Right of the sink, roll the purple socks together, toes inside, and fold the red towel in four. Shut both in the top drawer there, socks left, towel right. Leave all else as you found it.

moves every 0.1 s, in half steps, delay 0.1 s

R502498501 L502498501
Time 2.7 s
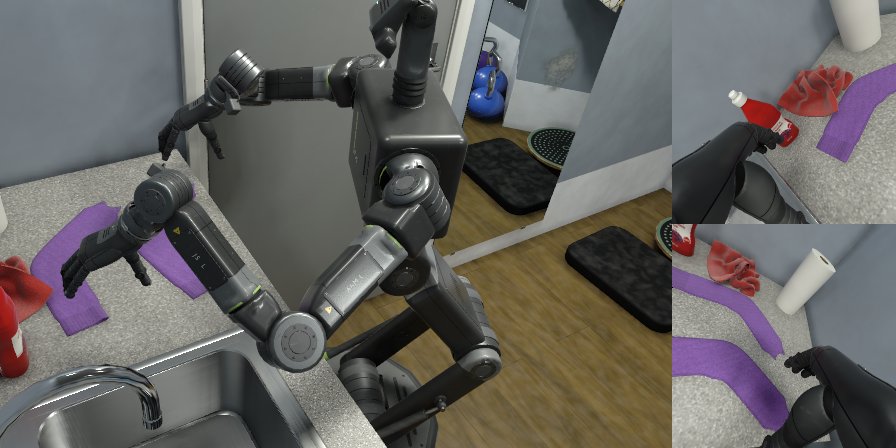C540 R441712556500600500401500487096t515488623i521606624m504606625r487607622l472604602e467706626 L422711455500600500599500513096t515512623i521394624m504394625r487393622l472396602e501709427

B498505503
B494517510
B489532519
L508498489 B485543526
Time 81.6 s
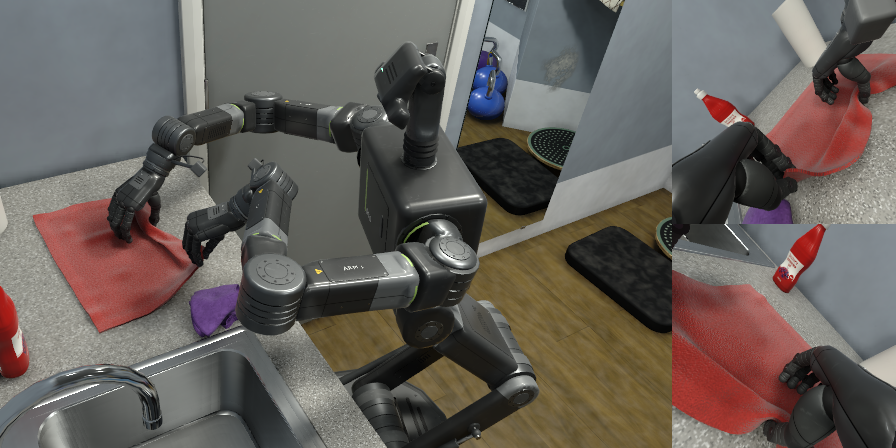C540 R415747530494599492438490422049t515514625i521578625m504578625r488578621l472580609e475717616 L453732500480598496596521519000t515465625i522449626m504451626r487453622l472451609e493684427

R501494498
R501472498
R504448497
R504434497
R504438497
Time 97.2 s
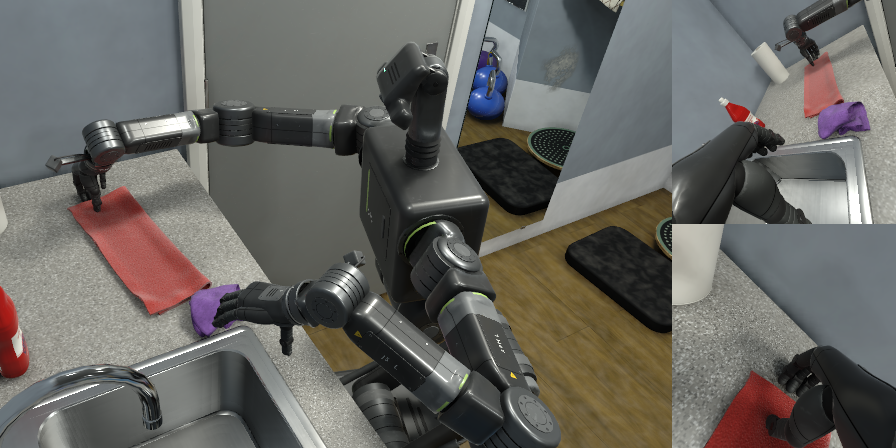C540 R383748554506600493436509576037t515521624i521574625m504571625r488572622l472572609e460707584 L488710432485598509586517452096t515509624i521397625m504398626r488397622l472398604e578695380

R507514495t500505500m500495500r500495500l500495500
R507514495t500505500m500495500r500495500l500495500
R507514495t500505500i500496500m500495500r500495500l500495500
R507514495t500505500i500496500m500495500r500495500l500495500
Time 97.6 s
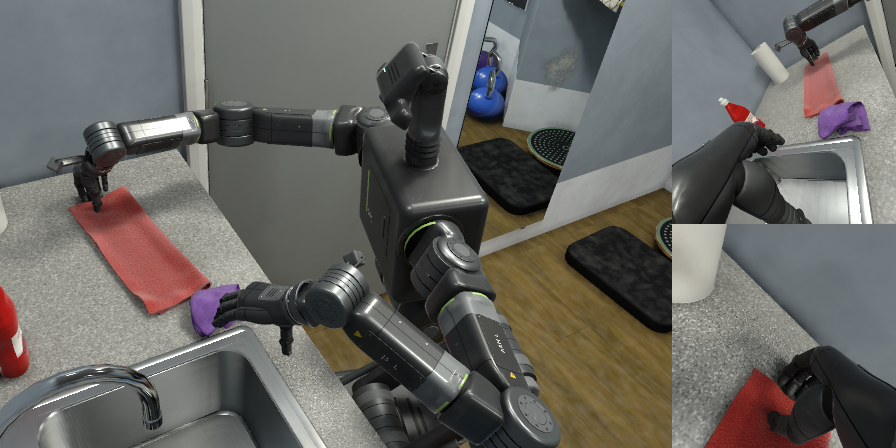C540 R383748553505600493436509576029t515526624i521573625m504566625r488566622l472567609e460708584 L488710432485598509586517452096t515509624i521397625m504398626r488397622l472398604e578695380

R507516495t500505500i500496500m500495500r500495500l500495500
R507516495t500504500i500495500m500495500r500495500l500495500
R509516496t500504500m500494500r500495500l500495500
R507516495t500504500i500495500m500494499r500495500l501495500
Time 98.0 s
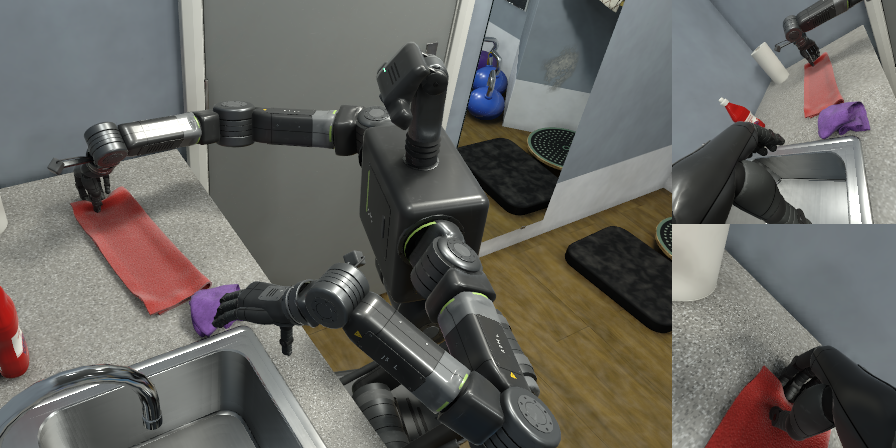C540 R384748552506600492436509576019t515531624i521570625m504560626r488560622l472560609e460708584 L488710432485598509586518452096t515509624i521397625m504398626r488397622l472398604e578695380

R506516497t500503500i500495500m500493499r500495500l501495500
R506516497t500503500i500495500m500493499r500495500l500495500
R508516498t501498500i500495500m500493499r500495500l500495500
Ri500494500m500498499r500495500l500495500
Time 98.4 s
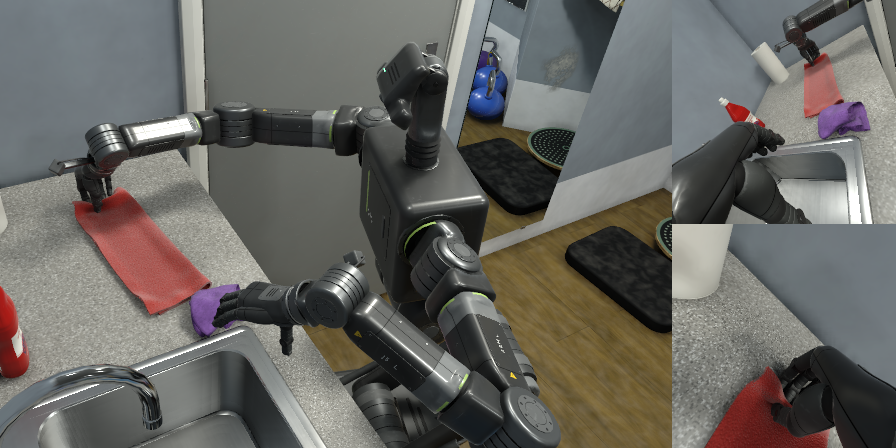C540 R385748551506600492436510576011t514535624i521566626m504556627r488554622l472554609e460708584 L488710432485598509586517452096t515509624i521397625m504398626r488397622l472398604e578695380

R505514498i500493500r500495500
R505512498i500493500r500496500
R504506497t500498501i500491499
R502500501i499490499
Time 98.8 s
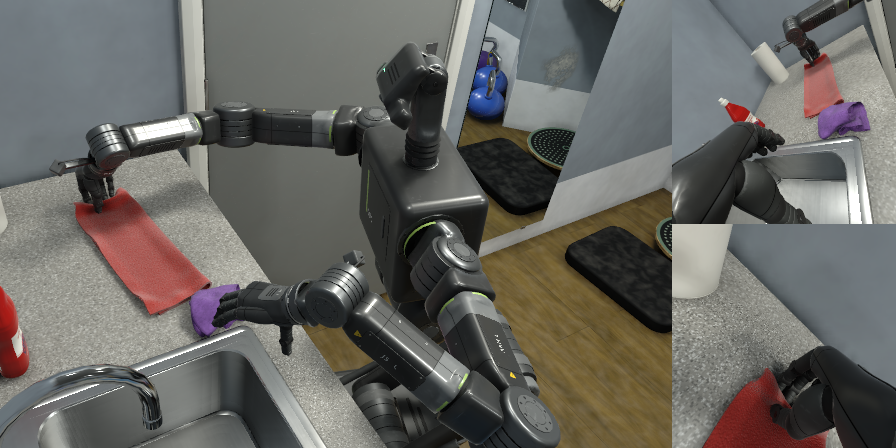C540 R385748551506600493436509577011t515533624i522563627m504556626r488549622l472549609e460708584 L488710432485598509586517452096t515509624i521397625m504398626r488397622l472398604e578695380

R496496507i499490498
R488494518i499489498
R480492528i500491498 L501498503
R475490534i500493499
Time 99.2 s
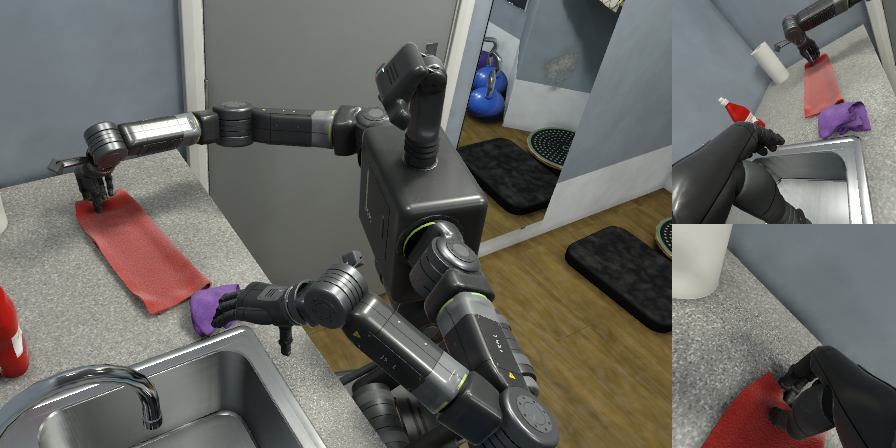C540 R384748552507599493436510576010t515529625i521554626m504555626r488547622l472549609e460707584 L487710432485598509586517453096t515509624i521397625m504398626r488397622l472398604e578695380

R477482531501500503500t501512497m500497498
R483474523503500504500t503529489i498487494m501492496
R493464512506500506500t506543479i498480489m501488494
R501460503508500507500t507545475i498477487m501488494e499476502
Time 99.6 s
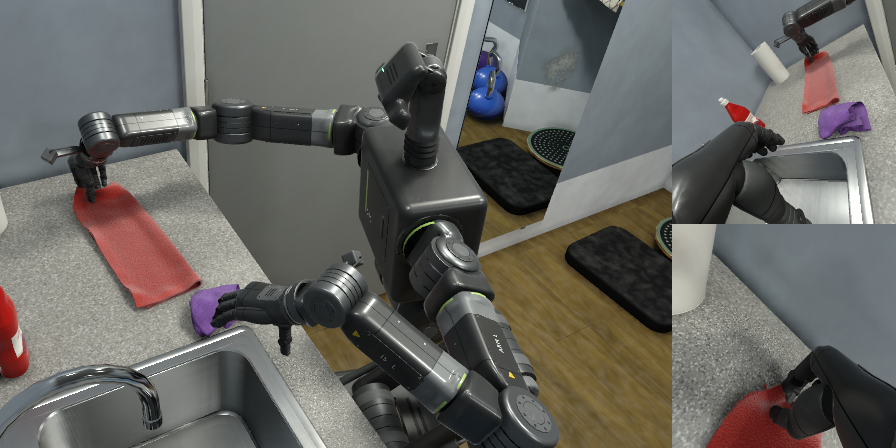C540 R380745557506600493436509576004t514532624i520549625m504553625r488547622l472549609e460705583 L487710432485598509586517453096t515509624i521397625m504398626r488397622l472398604e578695380

R507460495508500507500t508545475m501488494
R508464493506500506500i498475486
R507478495i497474486m501486493
R504490500502500501500t506543475
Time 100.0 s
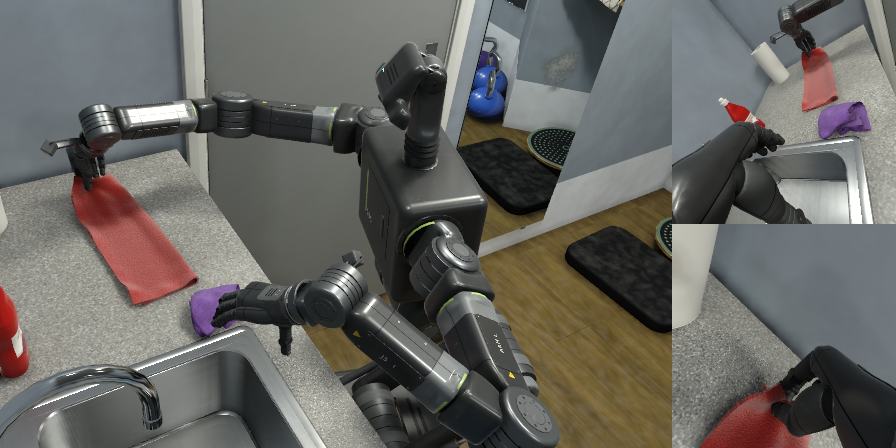C540 R380737557502600498436502577001t515536624i521551626m506554625r488547622l472549609e460701584 L487710432485598509586517452096t515509624i521397625m504398626r488397622l472398604e578695380

hold
hold
Rm497484492
hold
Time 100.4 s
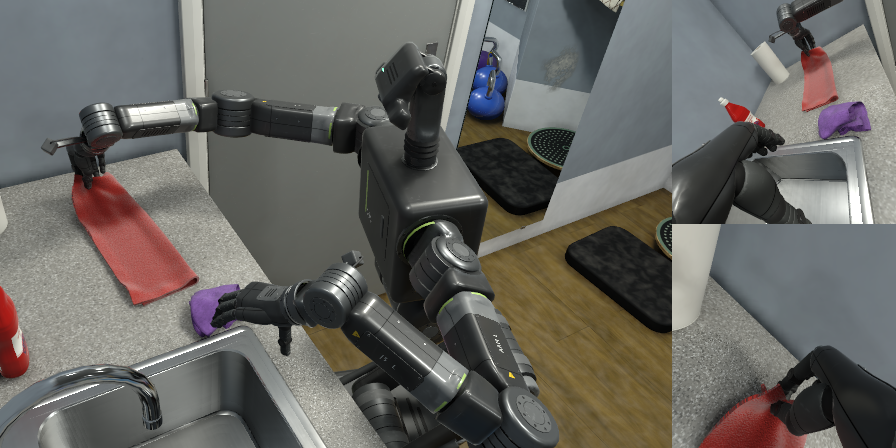C540 R380736557501600499436501577001t516537624i522551626m508554626r488547622l472549609e460701584 L487710432485598509586517452096t515509624i521397625m504398626r488397622l472398604e578695380

hold
Ri496473486
Rt506543474
Ri496473485
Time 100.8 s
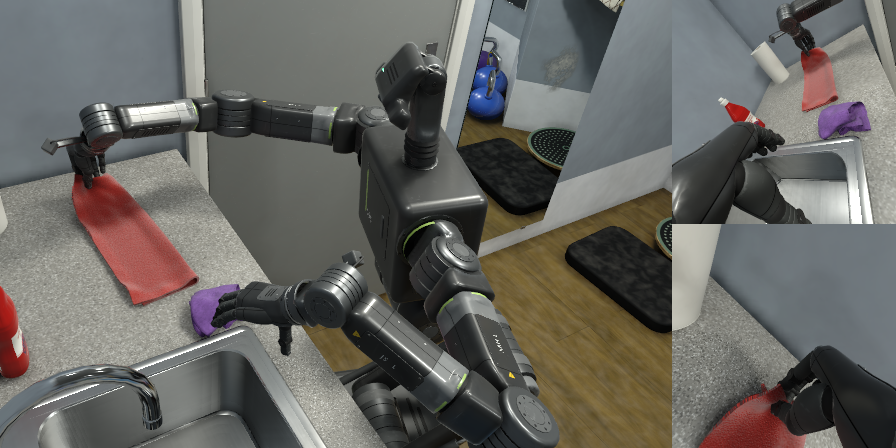C540 R380736557501600499436501577000t516537624i522551626m504553626r488547622l472549609e460701584 L487710432485598509586517452096t515509624i521397625m504398626r488397622l472398604e578695380

Rt506544474i496473485m501485492
hold
hold
Rm503487493
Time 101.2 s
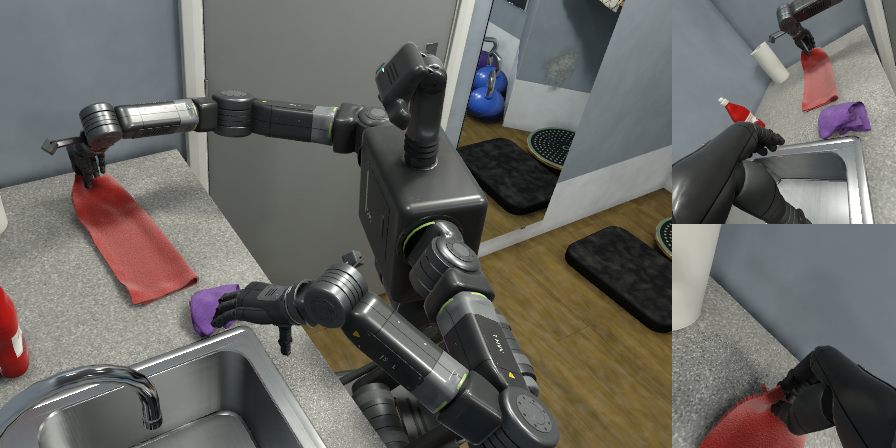C540 R380736557501600499436501577000t516537624i522551626m502550625r488547622l472549609e460701584 L487710432485598509586517452096t515509624i521397625m504398626r488397622l472398604e578695380

Ri496472485
hold
hold
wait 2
R517490482500504500500
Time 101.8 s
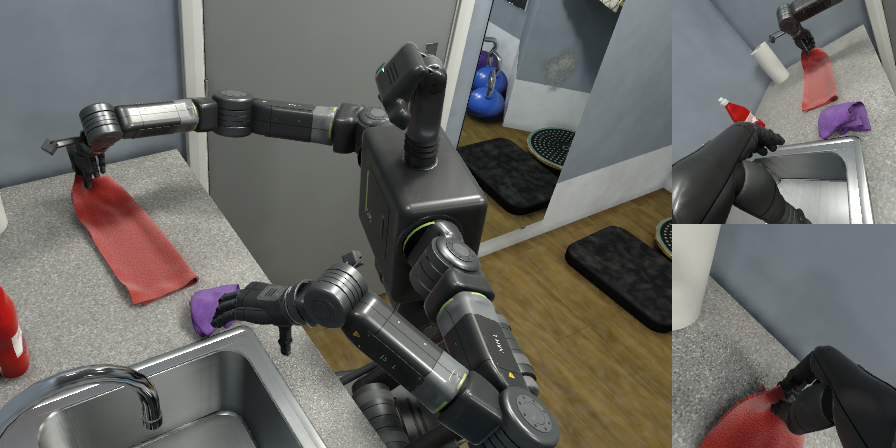C540 R380736557501600499436501577000t516538624i522551626m504551625r488547622l472549609e460701584 L487710432485598509586517452096t515509624i521397625m504398626r488397622l472398604e578695380

R534480462502508501500
R549468443504508505500
R559462434506508506500
R565458426508506507500
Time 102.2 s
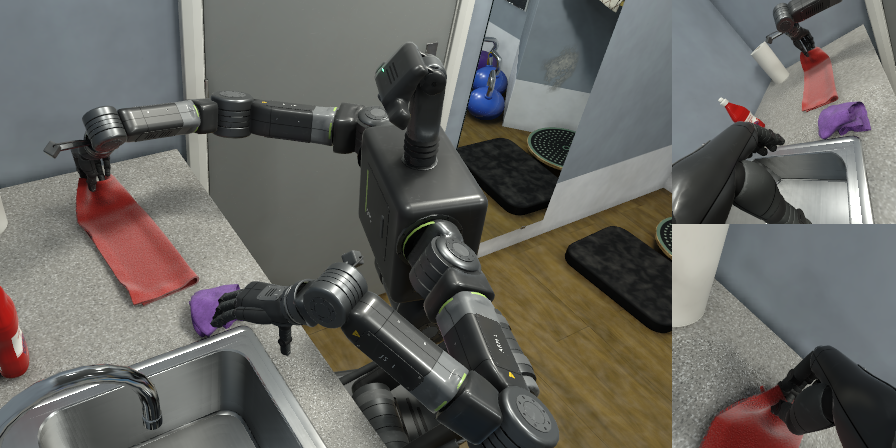C540 R386733550500600501439500579000t516538624i522551626m504551625r488547622l472549609e459700582 L487710432485598509586517452096t515509624i521397625m504398626r488397622l472398604e578695380

R566456424510504507500e498458467
R567460423511502508500e500424466
R566466424512500507500e506406460
R568486425511500506500m501486492e509420450
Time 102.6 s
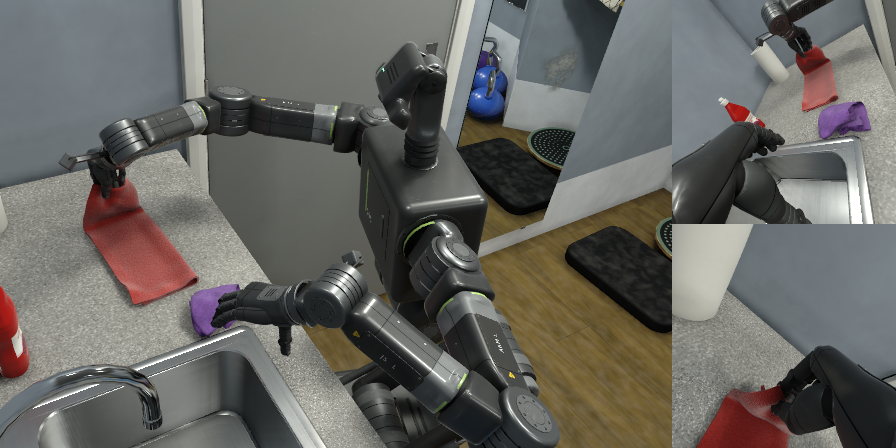C540 R398725534494600507442490581000t516538624i522551626m504551626r488547622l472549609e459692575 L487710432485598509586517452096t515509624i521397625m504398626r488397622l472398604e578695380

R567500427511500506500e511440442
R568518425511500506500e511462433
R566530424510500507500e512474423
R564538428510500507500e515484422
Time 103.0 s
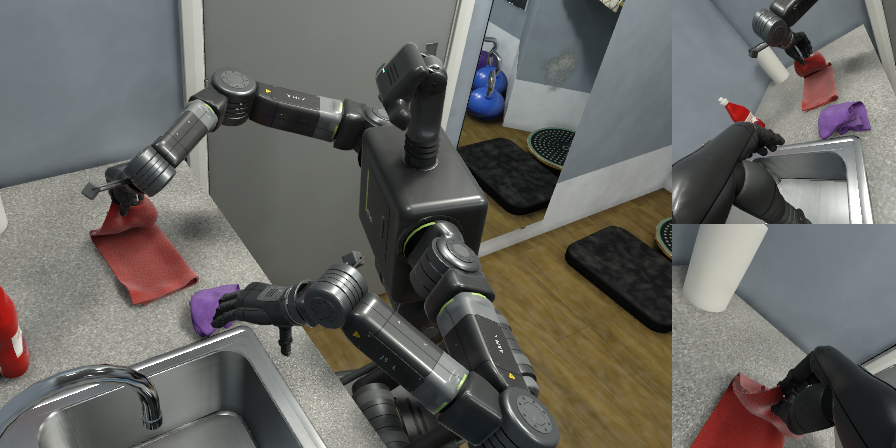C540 R412725519489598516443481580000t515538624i522551626m503550626r488547622l472549609e461679564 L487710432485598509586517452096t515509624i521397625m504398626r488397622l472398604e578695380

R560542435508500507500e516494424
R550542445509500505500e516506429
R544546453507500504500e514518437
R537548461507500504500e513526443
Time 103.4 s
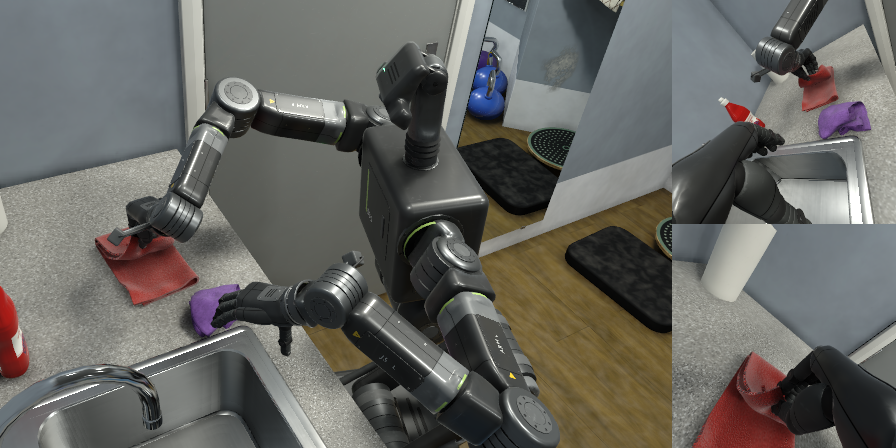C540 R423733505484596522444472578000t515538624i522551626m503550626r488547622l472549609e464678549 L487710432485598509586517452096t515509624i521397625m504398626r488397622l472398604e578694380

R532546465506500506500e515522447
R528542470504500505500e515520451
R521532477503500504500
R513516489504500502500
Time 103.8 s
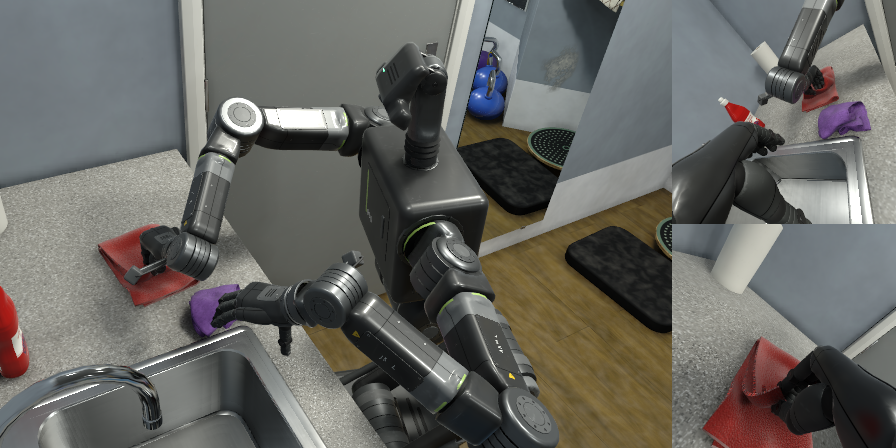C540 R430743497481594527445467577000t515538624i522551626m503550626r488547622l472549609e467682538 L487710432485598509586517452096t515509624i521397625m504398626r488397622l472398604e578695380

hold
hold
hold
R498500499 Lt500502500i500499500m500498500r500498500l500499499
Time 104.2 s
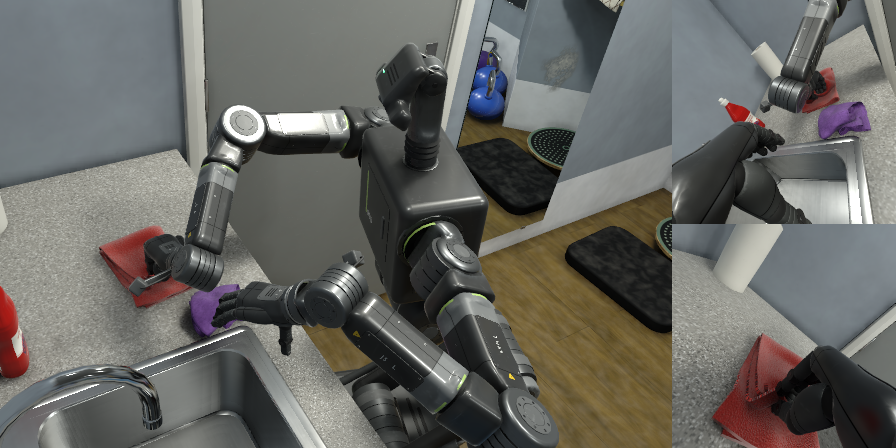C540 R431745496480594529446465576000t515538624i522551626m503551625r488547622l472549609e468684536 L487710432485598509586517452096t515509624i521397625m504398626r488397622l472398604e578695380

R496496498
R495494497
R493494496496500498500t506542476i496472485m502487493
R497500496493500496500t504531485i498483492m501495496r499506500l499506501
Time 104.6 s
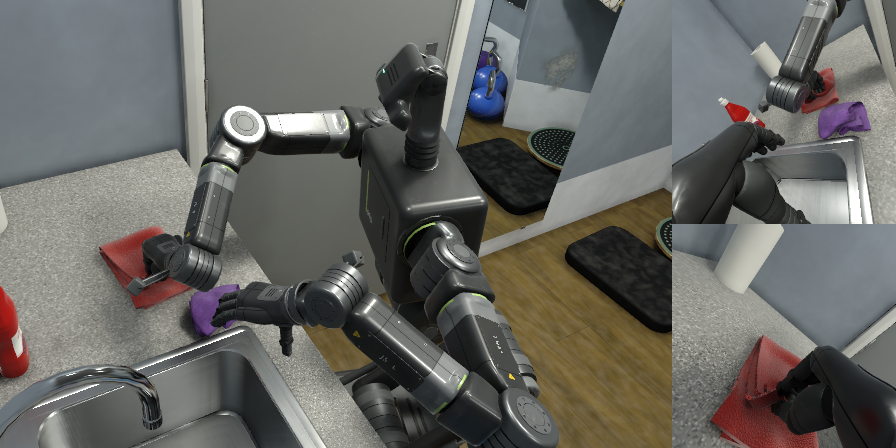C540 R430744495480594529445465576000t515538624i522551626m503550625r488547622l472549609e468684535 L487710432485598509586517452096t515510624i521398625m504396626r487395622l472397603e578695380

R501504498490498493500t501505497i499504499m501510499r499514501l497515501
R503504499489498492500t500484501i500517500m501515499r499523500l499521501e490514515
R503500499487500491500t501480501i501519499m501520500r500517500l501519499
R503498499487500491500t500479501i500518498m501518500r502512498e490514519
